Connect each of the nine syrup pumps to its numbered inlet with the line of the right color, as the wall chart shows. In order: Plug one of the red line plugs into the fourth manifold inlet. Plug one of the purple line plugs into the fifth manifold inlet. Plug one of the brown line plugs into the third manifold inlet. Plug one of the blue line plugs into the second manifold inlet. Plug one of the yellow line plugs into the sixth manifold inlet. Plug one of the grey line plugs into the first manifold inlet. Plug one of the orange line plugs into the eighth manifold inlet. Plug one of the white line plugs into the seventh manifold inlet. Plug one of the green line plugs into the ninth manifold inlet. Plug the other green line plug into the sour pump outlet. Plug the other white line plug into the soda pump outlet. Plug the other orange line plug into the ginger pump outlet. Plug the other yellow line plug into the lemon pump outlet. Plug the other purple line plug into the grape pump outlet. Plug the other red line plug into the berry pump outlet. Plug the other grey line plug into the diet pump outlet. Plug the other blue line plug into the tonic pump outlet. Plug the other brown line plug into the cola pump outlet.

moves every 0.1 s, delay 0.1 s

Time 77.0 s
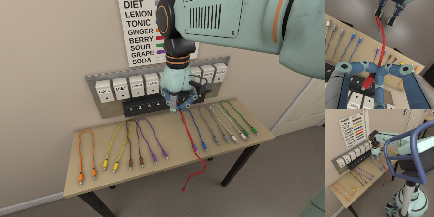C543 R509593339503600493403502476000t500487633i500501632m491504631e542513266

R491557523506500502500
R490556528506501503500
R490554532506501503500
R490553535506500503500
R489552538506500502500
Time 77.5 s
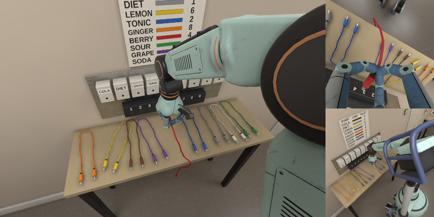C543 R504624353499600503403500476000t500487633i500501632m491504631e535520284

R489551539505501502500
R488549541504501502500
R487545542t500520484
R488534539
R491520533
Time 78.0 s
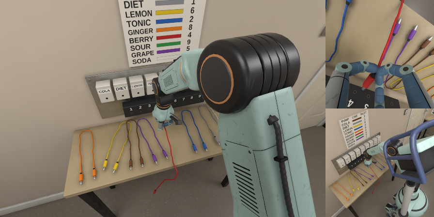C543 R498650374497600508403499476000t500487633i500501632m491504631e526537306

R495509520
hold
R500499501501500500500t500519485i478487475m523487478
Rt500516489i482489481m519490484
Rt500512492i486491487m515492489
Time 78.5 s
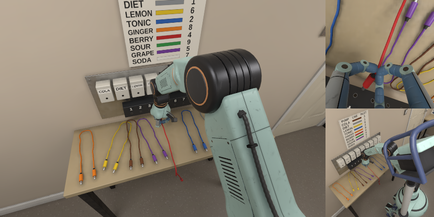C543 R496654381497600509403499476000t500487633i500501632m491504631e525541310

Rt500510493i488492489m513493491
R500499502500499500500
R503497511497495498500t500511493
R506495520494491497500
R504497520495493498500
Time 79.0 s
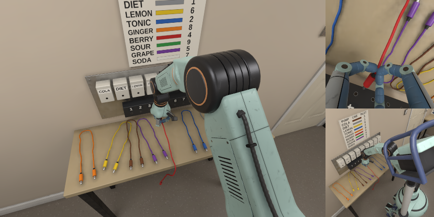C543 R497653385499600506404500471000t500487633i500501632m491505632e524545313

R499500513
R497501508
R497501506
R498502506
R499501505
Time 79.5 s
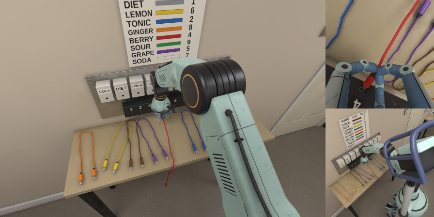C543 R497653390500600503406500467000t500486633i500501632m491505632e524550317

R499500504
R499499504
R499498503504500501500
R499496503508500503500t500512492i487491487m514492489
R499496502507500502500t500514490i484490484m516491486
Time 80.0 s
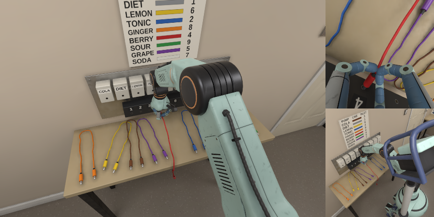C543 R496653392498600506405501467000t500486633i500501633m491505632e524548315

Rt500516488i482489481m519490484
Rt500518487i480488478m521488481
Rt500519485i478487475m523487478
Rt500521483i477486471m524486475
hold
